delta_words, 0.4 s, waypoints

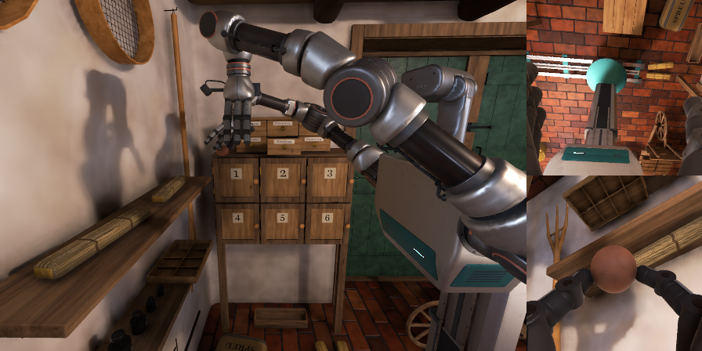R -164 112 969, -45 90 -2, -38 -21 -90, 36, tips 0 -28 145, 23 90 139, 0 26 146, -23 90 139. L -60 43 631, 0 100 0, 2 0 100, 126, tips 0 76 145, 23 -74 147, 0 -74 147, -23 -74 147. Base. Camera 633, 0 23 97, 100 1 0

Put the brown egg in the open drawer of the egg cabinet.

R right 61 up 21 away 92 tipnear 5 cw 14 tipleft 2 close 15t500503499i500500500m500495499r500500500 L up 1 B500500500
